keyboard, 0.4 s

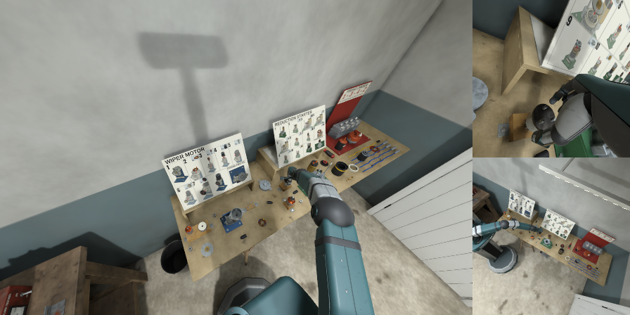R 335 862 545, 0 100 0, 22 0 97, 39, tips 15 10 125, 15 83 125, 6 44 74. Base. Head 62 50. Camera 961, 0 77 64, 100 0 0

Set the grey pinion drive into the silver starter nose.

> f6 x2 thumb 0 2 0 index 0 -2 0
